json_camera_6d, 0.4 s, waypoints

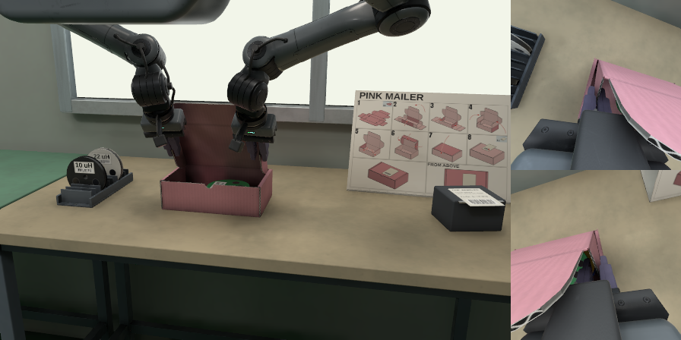R 10 -40 1164, 13 60 79, 97 10 -23, 18. L -207 -53 1206, 11 60 79, 99 -2 -12, 6. Base. Camera 1285, 0 -96 -28
{"right": {"position": [0.010, -0.040, 1.164], "rotation": [0.213, -0.796, 0.567, 0.969, 0.097, -0.228], "gripper": 0.018}, "left": {"position": [-0.207, -0.053, 1.206], "rotation": [0.057, -0.798, 0.601, 0.992, -0.021, -0.122], "gripper": 0.006}, "base": [0.000, 0.000, 0.000]}

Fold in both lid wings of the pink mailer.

{"right": {"position": [0.026, -0.064, 1.129], "rotation": [0.054, -0.790, 0.611, 0.992, -0.027, -0.122], "gripper": 0.035}, "left": {"position": [-0.207, -0.052, 1.206], "rotation": [0.056, -0.799, 0.599, 0.992, -0.022, -0.122], "gripper": 0.000}, "base": [0.000, 0.000, 0.000]}
